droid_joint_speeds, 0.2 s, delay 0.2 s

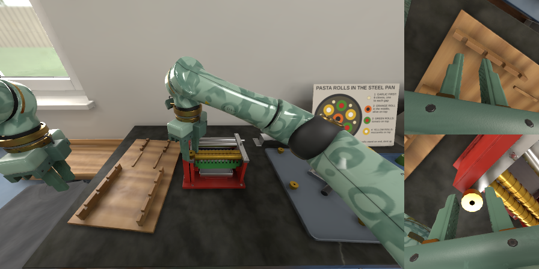R joints 100 3 -71 80 141 -139 -105, 480 31 1071, 0 0 -100, 83 -56 0, 34. L joints 128 74 -104 122 146 -122 15, 388 342 1060, 0 1 -100, 97 26 0, 22. Torso joints 295. Base. Head -1 34. Camera 172 -1 1348, 83 -1 -57, -1 -100 0

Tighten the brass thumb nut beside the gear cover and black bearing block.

[0.03, 0.01, -0.05, 0.00, -0.02, 0.09, -0.11, 0.88, -0.01, -0.01, 0.00, -0.01, -0.01, 0.01, -0.01, 0.80, 0.000, 0.000, 0.000, 0.00, 0.00, 0.00]
